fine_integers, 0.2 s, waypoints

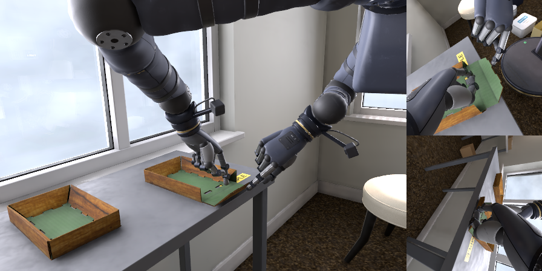R 325 2 816, 59 -20 -78, 25 97 -6, 0, tips 33 78 95, 24 109 122, 5 40 64, -10 37 59, -22 38 55. L 416 117 818, -12 24 -96, 5 97 23, 0, tips 32 -78 95, 26 -106 123, 5 -40 64, -10 -37 59, -22 -38 54. Camera 17 675 1115, 57 -78 -25, -81 -58 -4
32516,243,81605,2902,24654,-1839,0,3303,7817,9450,2365,10901,12158,520,4049,6383,-972,3748,5858,-2212,3753,5474,41581,11654,81792,-517,-29968,-3592,0,3248,-7761,9463,2612,-10551,12266,532,-4013,6419,-994,-3722,5860,-2216,-3765,5442

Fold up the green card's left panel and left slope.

32454,384,81305,3221,24600,-2636,0,3297,7837,9522,2865,11001,12158,519,4013,6435,-996,3813,5836,-2190,3722,5502,46863,11580,81969,-455,-30126,-3704,0,3290,-7851,9460,2912,-10951,12166,530,-4029,6436,-1002,-3752,5833,-2176,-3780,5503
